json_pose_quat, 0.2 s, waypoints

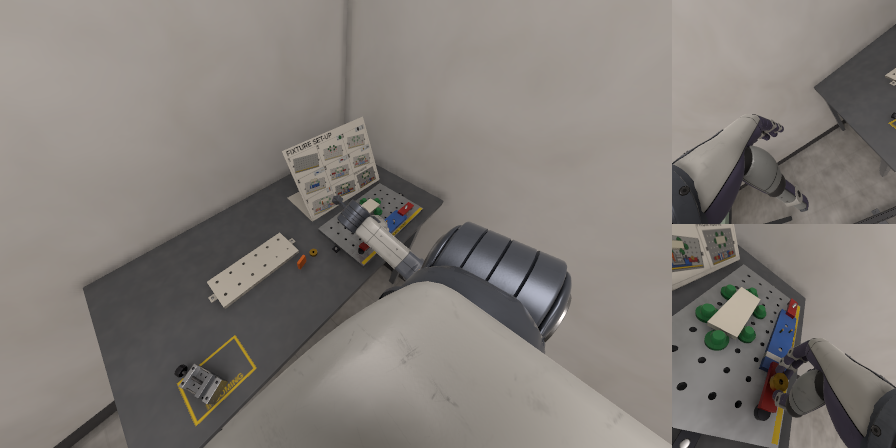R 360 -481 69, 0 1 -100, -14 -99 -1, 22, tips 12 27 124, 24 65 125, 6 64 126, -10 40 58, -21 40 52. L 332 511 484, 0 0 -100, -100 0 0, 96, tips 15 12 123, 21 -106 124, 4 -106 125, -13 -107 122, -28 -104 102. Base. Head -45 50. Camera 104 -54 721, 45 -45 -77, -71 -71 0
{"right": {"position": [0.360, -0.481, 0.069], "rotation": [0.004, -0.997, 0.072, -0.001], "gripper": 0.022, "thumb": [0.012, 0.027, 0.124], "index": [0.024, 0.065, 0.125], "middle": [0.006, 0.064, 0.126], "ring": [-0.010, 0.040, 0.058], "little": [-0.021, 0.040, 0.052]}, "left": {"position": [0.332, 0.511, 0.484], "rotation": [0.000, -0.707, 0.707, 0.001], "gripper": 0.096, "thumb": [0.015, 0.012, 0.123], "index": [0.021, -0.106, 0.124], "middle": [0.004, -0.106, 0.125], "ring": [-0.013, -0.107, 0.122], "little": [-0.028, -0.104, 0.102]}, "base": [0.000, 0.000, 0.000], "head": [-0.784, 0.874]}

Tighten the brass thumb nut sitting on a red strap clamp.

{"right": {"position": [0.361, -0.481, 0.070], "rotation": [0.001, -0.998, 0.067, 0.002], "gripper": 0.027, "thumb": [0.014, 0.023, 0.124], "index": [0.024, 0.068, 0.125], "middle": [0.006, 0.067, 0.125], "ring": [-0.010, 0.039, 0.058], "little": [-0.021, 0.039, 0.052]}, "head": [-0.781, 0.874]}
